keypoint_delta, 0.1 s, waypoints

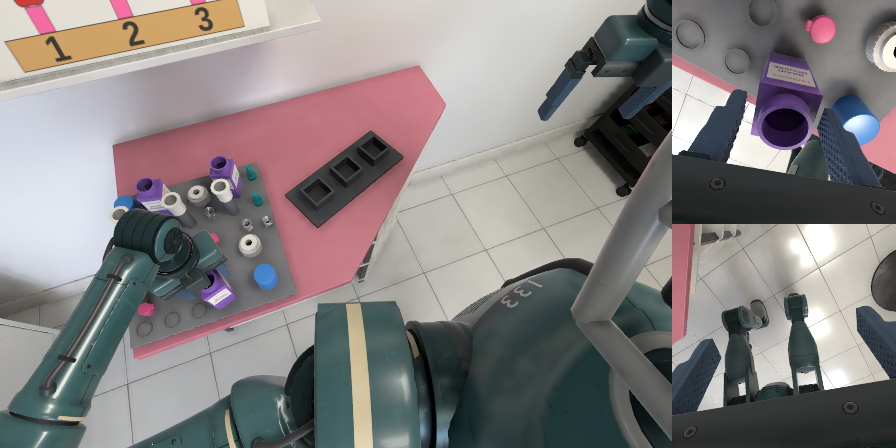R 362 348 352, 0 100 0, 100 0 4, 110. L -231 596 170, 1 100 0, 79 -1 61, 59. Base. Camera 705, 1 90 44, 100 -1 0

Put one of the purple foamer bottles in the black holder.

R500500500 L500527499500501501500501501 B500500500
